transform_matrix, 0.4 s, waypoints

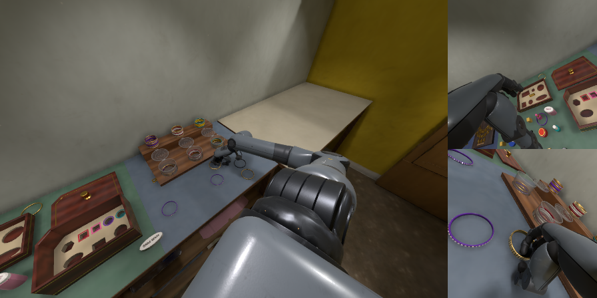R 437 -504 -7, 0 1 -100, 92 39 1, 4, tips 17 32 107, 25 61 109, 6 44 75, -13 40 66. L 537 274 383, 0 0 -100, -100 0 0, 96, tips 17 13 122, 29 -106 123, 6 -107 125, -18 -107 121. Base. Head -54 43. Camera 99 -67 630, 43 -59 -68, -81 -59 0
right matrix: -0.393 0.920 0.004 0.437 0.920 0.393 0.008 -0.504 0.006 0.007 -1.000 -0.007; gripper: 0.004; thumb: 0.017 0.032 0.107; index: 0.025 0.061 0.109; middle: 0.006 0.044 0.075; ring: -0.013 0.040 0.066
left matrix: 0.000 -1.000 0.000 0.537 -1.000 0.000 0.000 0.274 0.000 0.000 -1.000 0.383; gripper: 0.096; thumb: 0.017 0.013 0.122; index: 0.029 -0.106 0.123; middle: 0.006 -0.107 0.125; ring: -0.018 -0.107 0.121
base: 0.000 0.000 0.000
head: -0.942 0.752

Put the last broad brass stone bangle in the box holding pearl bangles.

right matrix: -0.393 0.920 0.001 0.435 0.920 0.393 0.007 -0.506 0.006 0.004 -1.000 -0.009; gripper: 0.001; thumb: 0.017 0.036 0.107; index: 0.025 0.054 0.109
left matrix: 0.000 -1.000 0.000 0.537 -1.000 0.000 0.000 0.273 0.000 0.000 -1.000 0.382
base: 0.000 0.000 -0.001
